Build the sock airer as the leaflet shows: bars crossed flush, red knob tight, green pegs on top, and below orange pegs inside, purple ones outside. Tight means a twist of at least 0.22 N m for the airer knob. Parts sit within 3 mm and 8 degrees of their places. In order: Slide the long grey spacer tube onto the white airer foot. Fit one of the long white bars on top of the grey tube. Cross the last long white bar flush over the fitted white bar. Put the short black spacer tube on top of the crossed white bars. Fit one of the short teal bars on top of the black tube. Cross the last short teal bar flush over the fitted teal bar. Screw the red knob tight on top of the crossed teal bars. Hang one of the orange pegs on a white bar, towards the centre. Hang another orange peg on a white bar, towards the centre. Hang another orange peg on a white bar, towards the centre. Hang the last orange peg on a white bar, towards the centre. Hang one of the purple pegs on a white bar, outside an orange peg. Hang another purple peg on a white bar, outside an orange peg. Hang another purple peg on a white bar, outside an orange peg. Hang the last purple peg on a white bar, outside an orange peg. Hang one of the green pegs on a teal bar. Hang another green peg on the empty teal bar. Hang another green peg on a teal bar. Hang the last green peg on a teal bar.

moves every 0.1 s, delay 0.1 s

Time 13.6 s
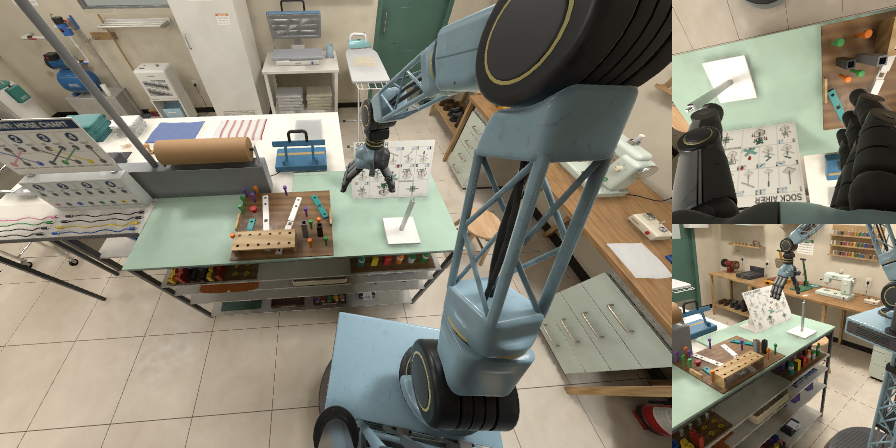C554 R531653409500600500401500516152t500408676i530590678m500590678r470590678e555517317

hold
Ri500503499r500503499
Ri500513494r500513494
Ri500520490r500520490
Ri500528483r500528483
Ri500522485r500522485
Ri500512491r500512491
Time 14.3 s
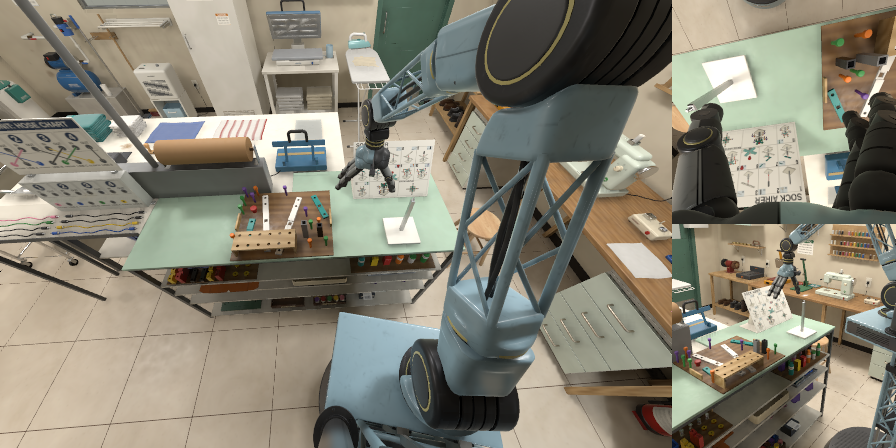C554 R531653409500600500401500516152t500407676i530618663m500590678r470618663e555517317

Ri500506494r500506494
hold
hold
R495504500499503502500t500504500m500497500
R488509500497507504500t500507500m500493500
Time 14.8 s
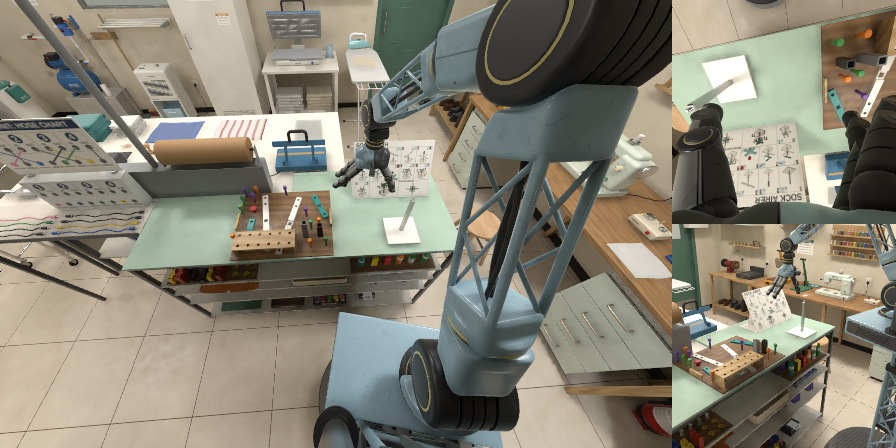C554 R531653409499600500402499517152t500408676i530619662m500589678r470619662e555517318

R477518500493513507500t500510500m500490500
R467526500490519511500t500510500m500490500
R460532500488523513500t500510499m500490499
R456535499488525515500t500508499m500490499
R453537498487527516500t500507500m500489500
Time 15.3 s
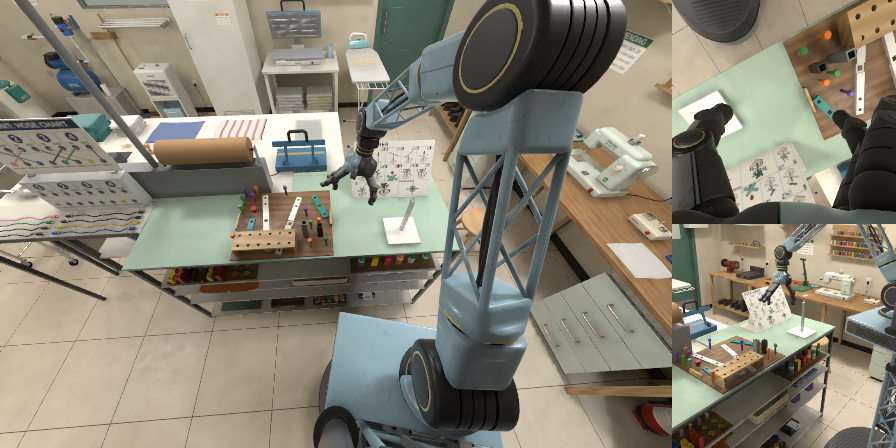C554 R513667408479597486414488550126t500423676i530619662m500573678r470619662e556527332

R453537498487528517500t500506500m500489500
R453537499487528517500t500507500m500489500
R453537498487527517500t500507500m500489500
R453538498487528517500t500508500m500489500
R453538498488528517500t500508500m500489500
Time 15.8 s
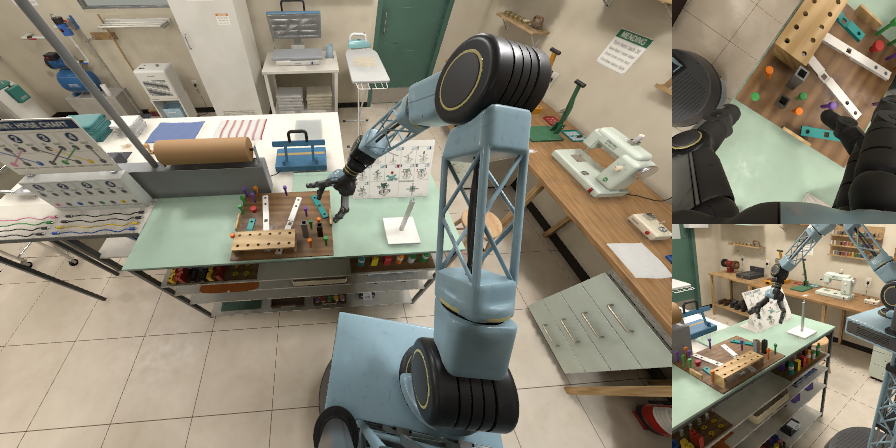C554 R487686407446582483453487587101t500432676i530619662m500557678r470619662e561544349

R456535497488527516500t500509500m500488500
R460532497489524514500t500509500m500488500e528543528
R468526498492520512500t500509499m500490500e526540523
R477519498495514509500t500509500m500495500e525533516
R487510498497509505500t500509500m500497500e520522509
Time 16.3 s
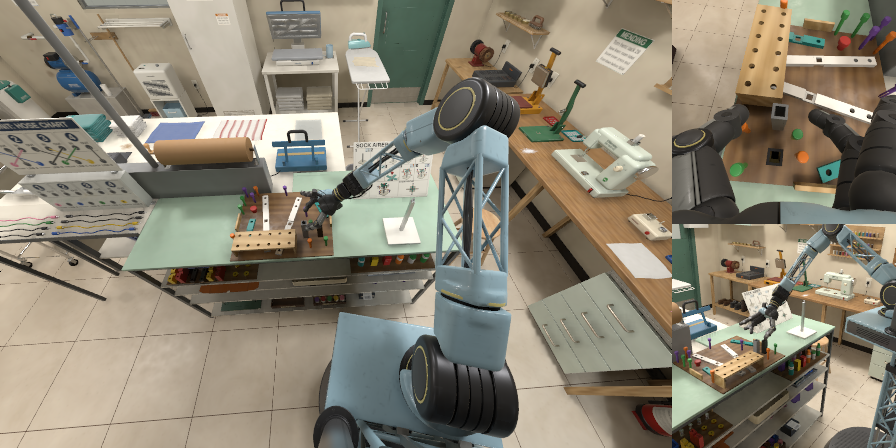C554 R468701406425566495491498600074t500444676i530619662m500541678r470619662e572564362

Rt500510500m500498500e512511504
R499500499500501501500t500511500
Rt500502499i500505495m500495499r500505495
R500500500t500501500m500499500
R500501500t500502500i500506495m500499500
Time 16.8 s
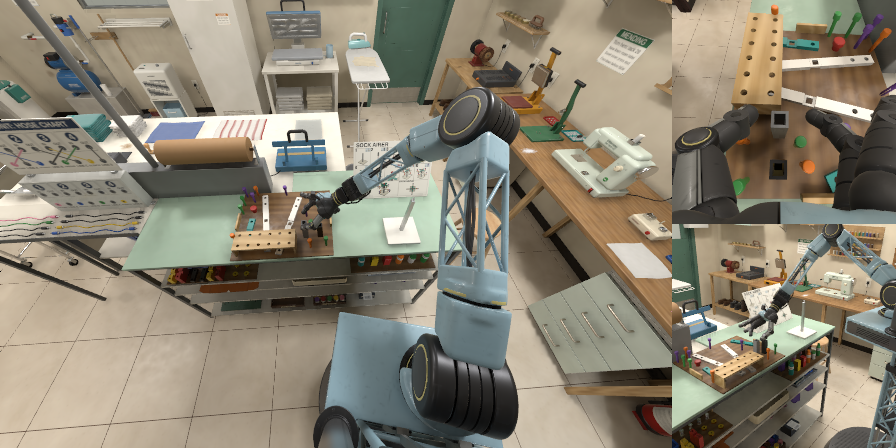C554 R466702406424565497495499600061t500453676i530619662m500538678r470619662e575566363

R499507499t500506500m500497500r500506495
R499515498500500501500t500510500m500493500
R499519497t500511500m500490500
R499517498t500512500m500489500
R499510498t500512500m500489500
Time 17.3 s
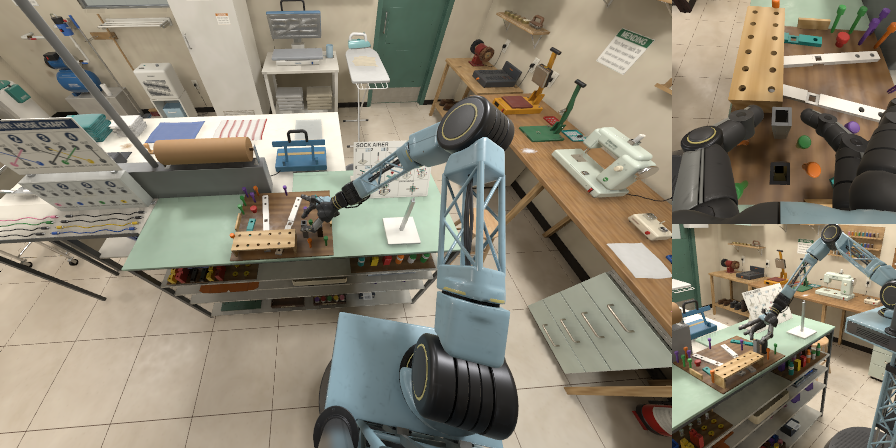C554 R466708405423564496494499600041t500464676i530625657m500529678r470624657e577573366

R500504499t500512500m500490500
Rt500511500m500496500
Rt500505500m500497500
Rt500502499m500497499
Rt500506498i500497503m500487496r500497503
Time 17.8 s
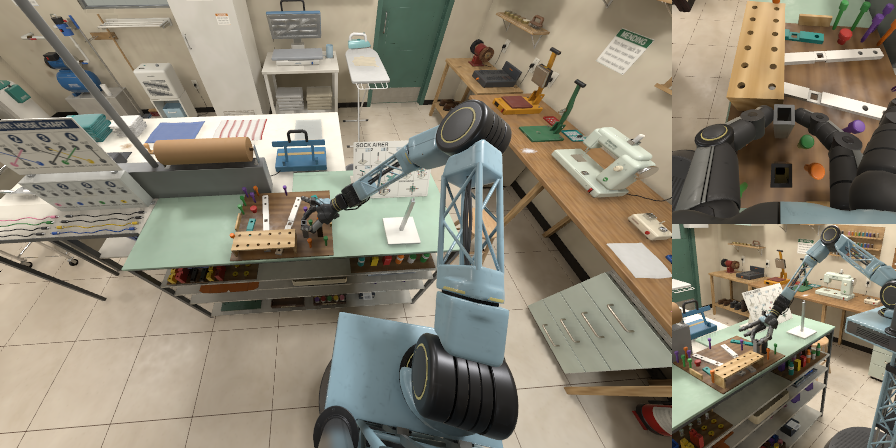C554 R466709405423564496495499600023t500475676i530625657m500522678r470625657e577574367

Rt500510496i500492507m500481493r500492506
Rt500511496i500491508r500491508
Rt500512496i500491507r500492506
Ri500491507m500483493r500492506
R500498500i500492505r500492506
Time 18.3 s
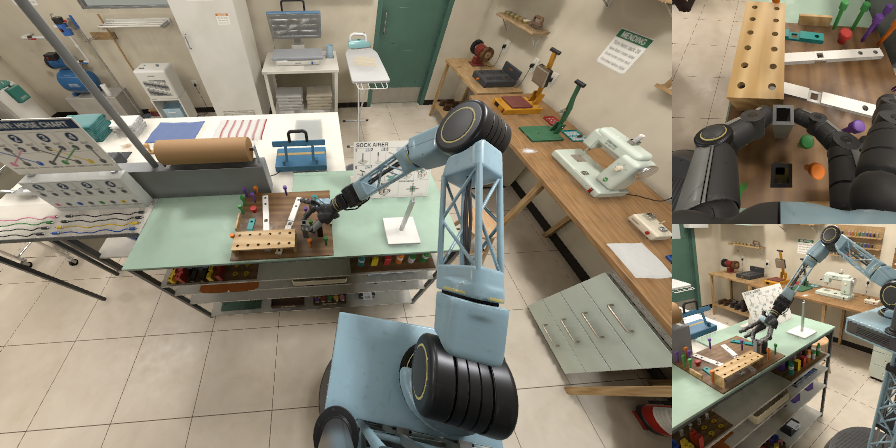C554 R466710405423564496495499600020t500476676i530614666m500519678r470614666e577574367

R500489500i500493505r500492505
R501477500r500492505e495478490
R504462500i500495503r500495503e494464483
R508451500i500499500r500494503e495456476
R520444502e500451469
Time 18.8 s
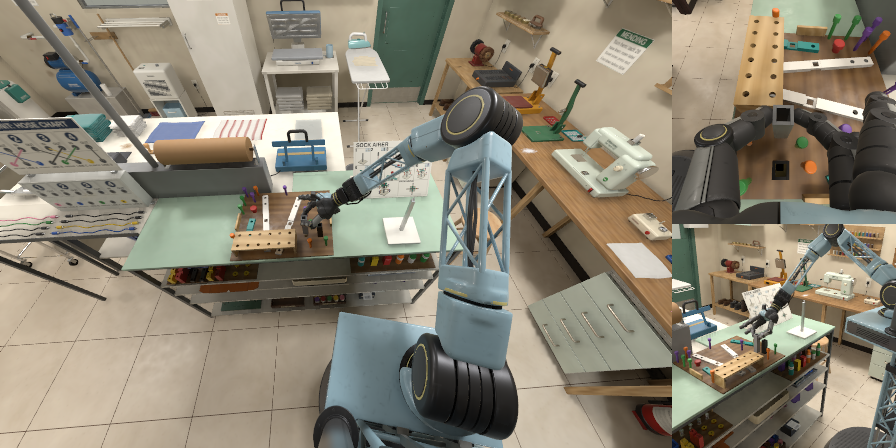C554 R467695405423564497495499600020t500476676i530604672m500519678r470604672e576561360

R532443504i500498501e505451465
R539443505i500495503r500496502e508454463
R540443505e508458462
R542444505i500496502r500496502e507462462
R543446505e507466463
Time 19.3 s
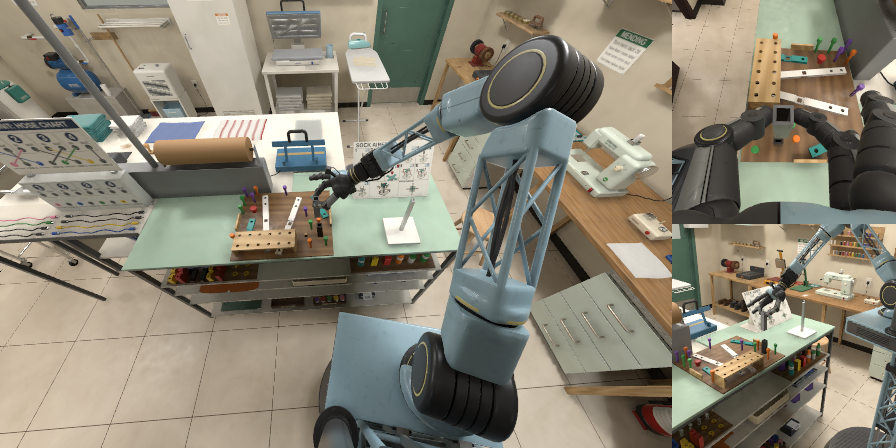C554 R486666407423564497495498600020t500476676i530601674m500519678r470597675e579537340

R549452505e509473467
R555460507i500498501r500498500
R561470508
R565480509
R568491509
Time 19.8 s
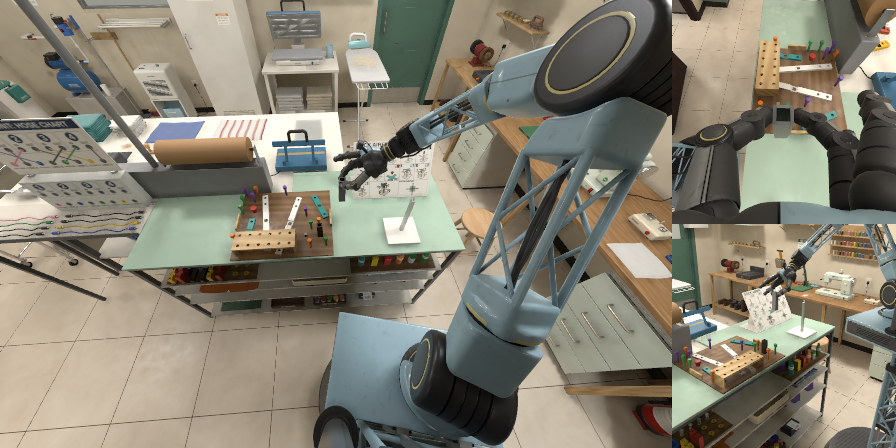C554 R515647411423564497495499600020t500476676i530598675m500519678r470594676e586527327

R570497509
R571501509
R570501509500500500500
R569501509
R568501508
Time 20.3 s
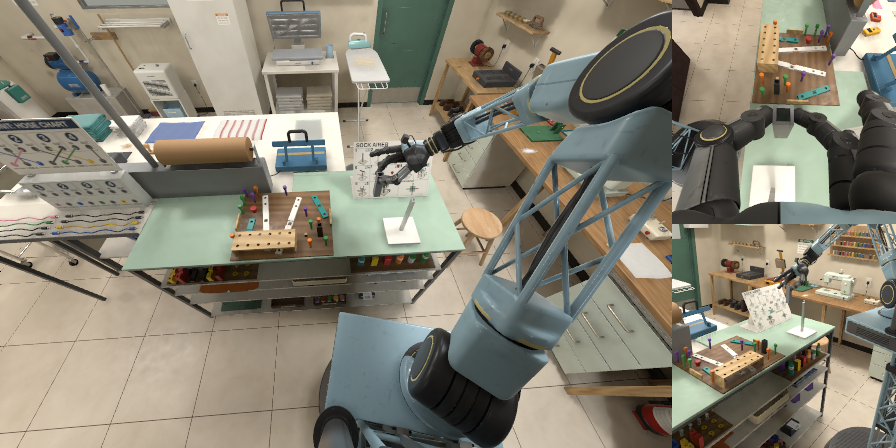C554 R551646415423564497495498600020t500476676i530598675m500519678r470594676e600531325

R565501508
R559501507
R545501505
R530500503
R514500502
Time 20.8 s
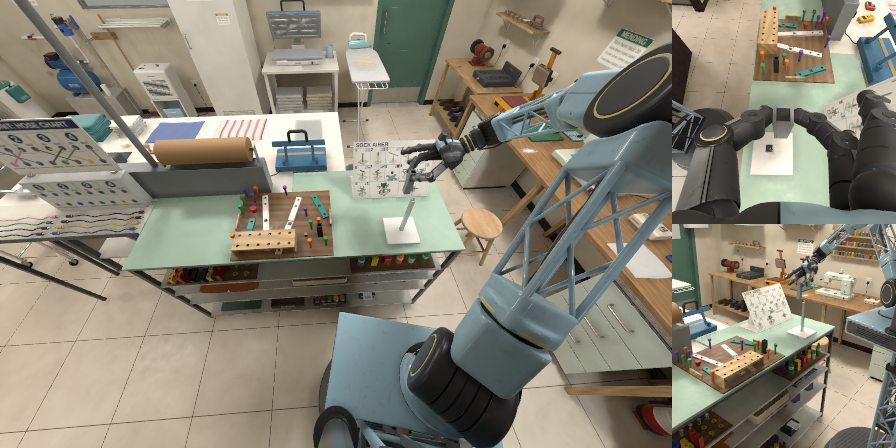C554 R578646418423564497495499600020t500476676i530598675m500519678r470594676e610538326

hold
R500500500
hold
R501499499
R505499493500501501500
R511500485
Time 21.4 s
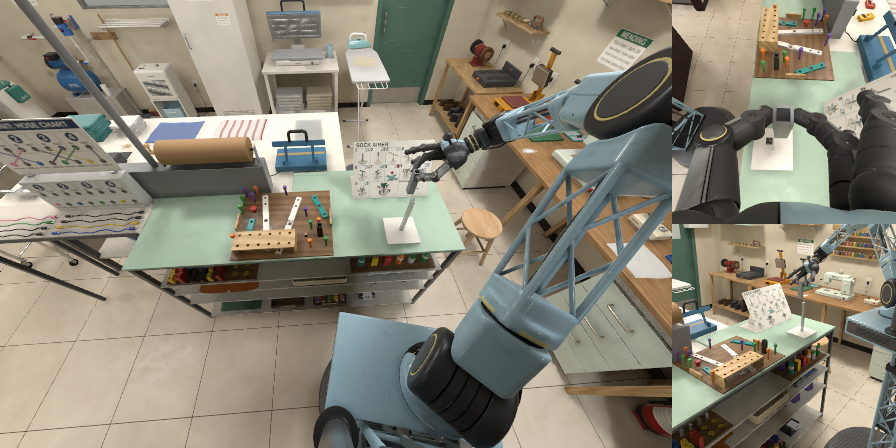C554 R580646418423564497496499600020t500476676i530598675m500519678r470594676e611538326

R512506483500501500500
R509514487500501500500
R503518495
R501517499
R500515500
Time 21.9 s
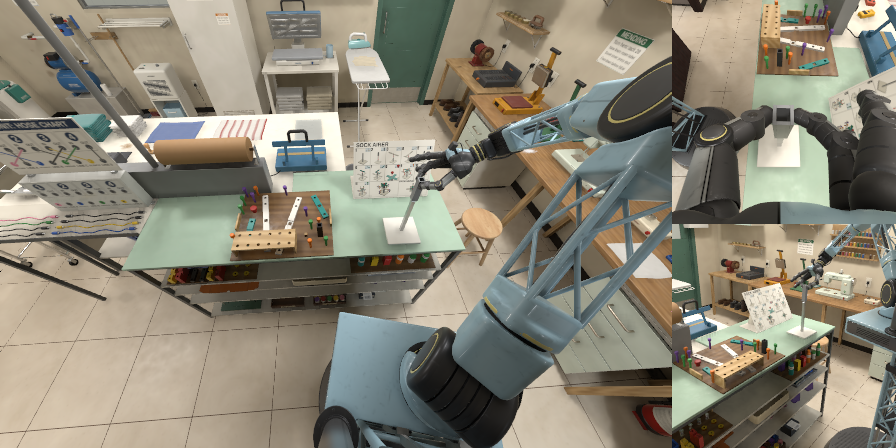C554 R583652413423563499497499600020t500476676i530598675m500519678r470594676e614539324

R500517499e501507507
R500526500e504511511
R500537500e508517514
R500543500
R500546500
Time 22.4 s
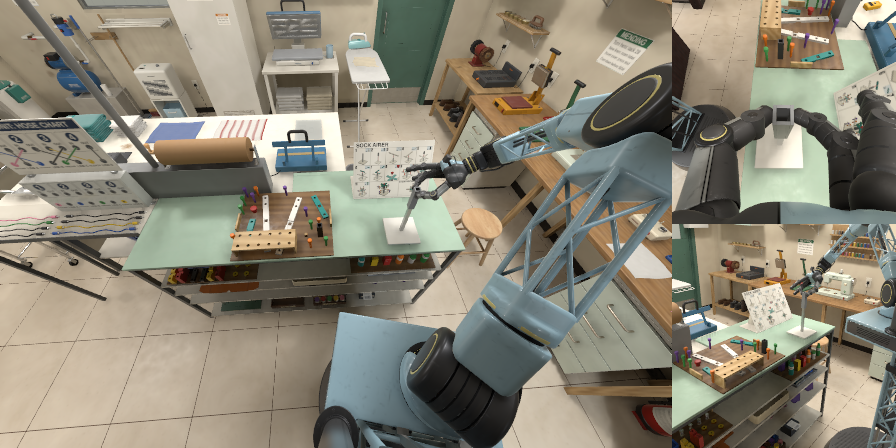C554 R583668412423563498497499600020t500476676i530598675m500519678r470594676e617547331

R500545500
R500546500
R500546500
R500546499
R500543499
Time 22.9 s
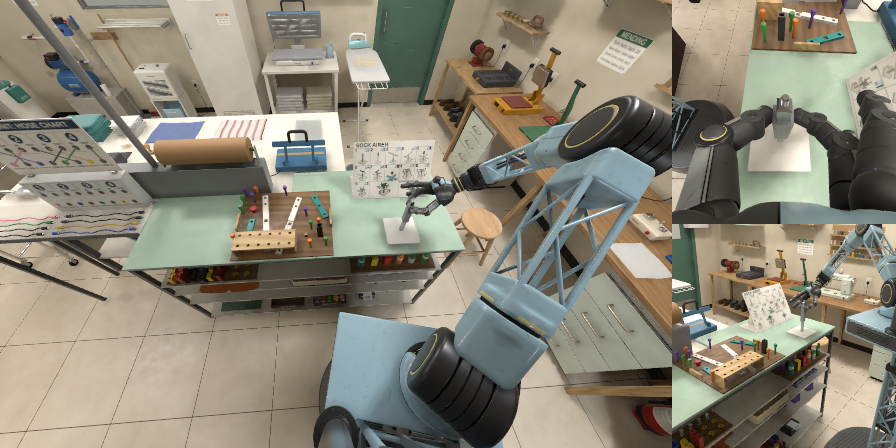C554 R583692412422563498497499600020t500476676i530598675m500519678r470594676e623562339

R500540499
R500531500
R500521500
R499510499
R499503499
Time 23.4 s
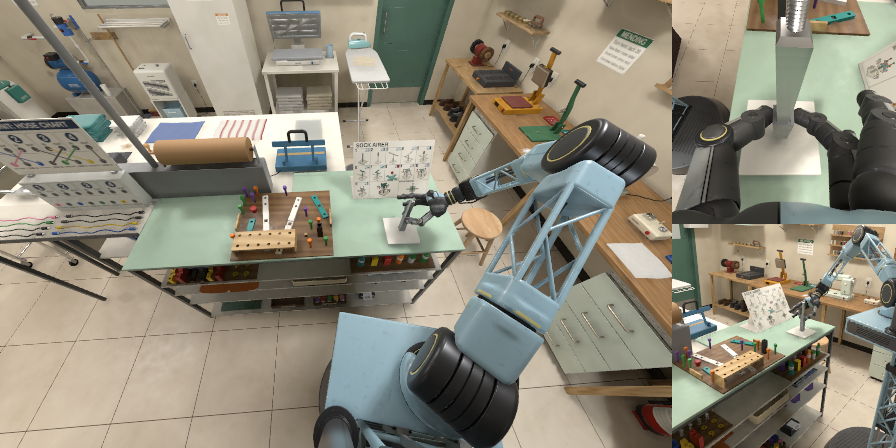C554 R583707412423563498497499600020t500476676i530598675m500519678r470594676e627572343

hold
R500500500
Rt500509497m500486495
Rt500503499m500495498
Rt500499500m500501500
hold
Rt500499500
Rt500499500m500500499
R501499500t500497500i500502499m500503500r500502499
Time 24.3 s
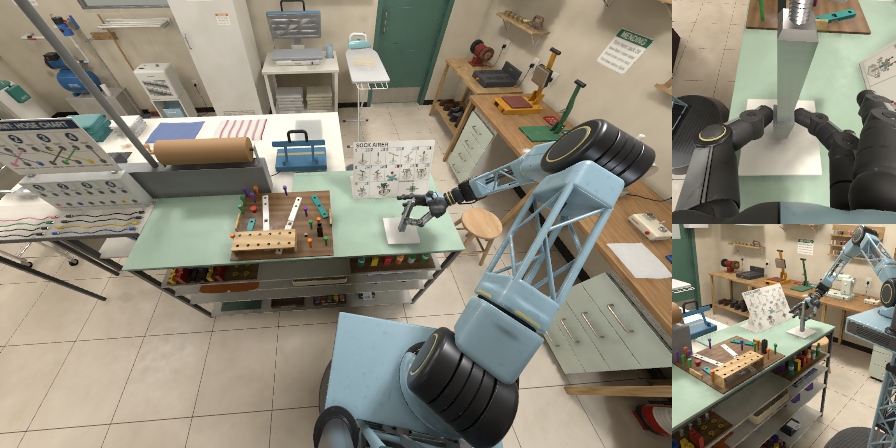C554 R583707412423564498497499600024t500474676i530598675m500522678r470594676e627572343

R507494500t500493500i500509495m500508500r500510495
R513488500t500490500i500515491m500511500r500519489
R518479500t500492500i500519487m500509500r500518490
R518472500t500496500r500514491
R512472500i500512491r500510493
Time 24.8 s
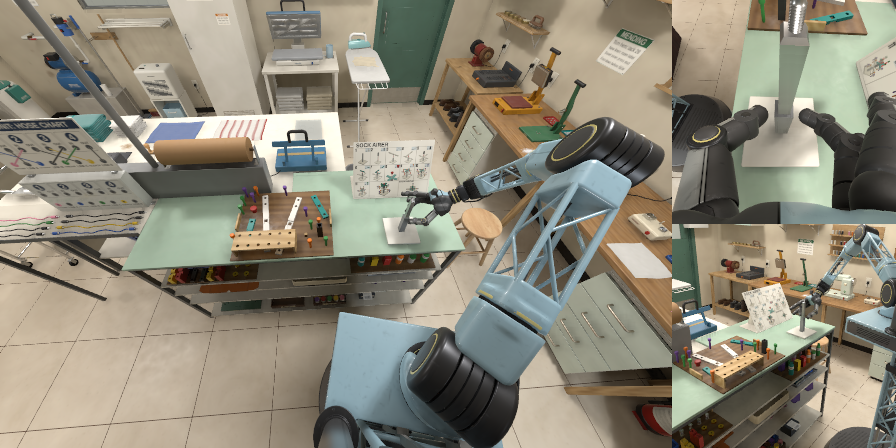C554 R589701412423564499497499600043t500465676i530614665m500532678r470613666e627567340

R505478500i500507494r500510492
R500488500i500505496e495492498
Rr500505496
hold
hold
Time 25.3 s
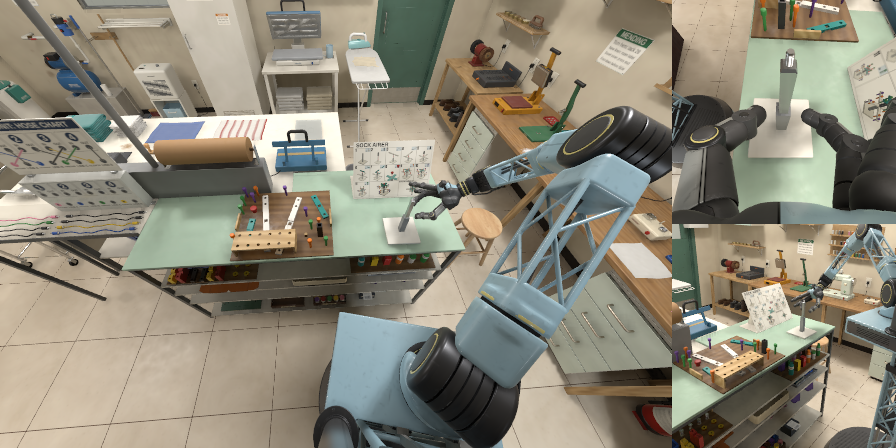C554 R591693412423564499497499600045t500465676i530625657m500533678r470624657e626563338

Rt500509500i500498501m500511500r500495504
Rt500514501i500490508m500514501r500486511
Rt500515501i500486511m500514501r500486511
Rt500515499i500485511m500512500r500485510
Rt500514498i500485510r500485509
